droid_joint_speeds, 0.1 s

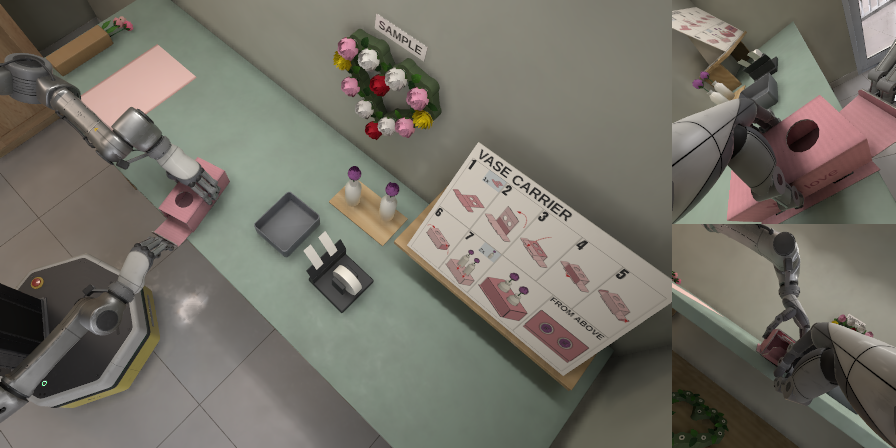R joints 1 28 -40 99 -11 3 33, 551 -80 798, 54 49 -68, 51 45 73, 0, tips 18 46 132, 24 59 134, 6 53 131, -11 60 130. L joints 46 31 -57 94 44 -54 17, 679 29 847, 4 -4 -100, -68 73 -5, 88, tips 10 2 133, 24 -102 135, 6 -103 135, -11 -103 131. Torso joints 760. Base. Camera 858 -641 1930, 13 38 -91, 95 -32 0

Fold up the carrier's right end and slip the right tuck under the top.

[0.08, 0.06, -0.04, 0.18, -0.01, -0.27, 0.07, 0.92, 0.000, 0.000, 0.000, 0.000, 0.000, 0.000, 0.009, 0.015, 0.010, 0.000, 0.000, 0.000, 0.00, 0.00, 0.00, 0.01, 0.00, 0.00, 0.00, 0.29, 0.000, 0.000, 0.000, 0.000, 0.000, 0.000, 0.000, 0.000, 0.000, 0.000, 0.000, 0.000, -0.001, 0.000, 0.000, 0.00]
